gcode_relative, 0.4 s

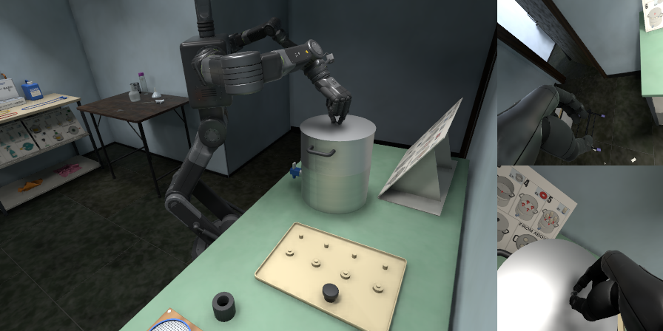R 413 -364 293, 0 0 -100, 70 -71 0, 0, tips 15 35 124, 16 55 126, 6 45 63, -10 42 56, -22 42 51. L 384 331 340, 0 0 -100, -100 0 0, 26, tips 15 -26 124, 24 -67 125, 6 -67 125, -10 -41 66, -21 -39 60. Base. Camera 143 -1261 641, -3 88 -48, 100 -2 -8

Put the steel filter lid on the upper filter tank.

T1 G91 G1 X0.0 Y0.0 Z0.0 A0.0 B0.0 C0.0 S10.8
T1 M100 (thumb) -0.1 -6.9 0.2
T1 M100 (index) -1.5 10.8 -0.1
T1 M100 (middle) 0.0 -0.5 4.7
T1 M100 (ring) 0.5 0.0 2.8
T1 M100 (little) -0.7 -0.2 2.4
T2 G91 G1 X0.0 Y0.0 Z0.0 A0.0 B0.0 C0.0 S25.8
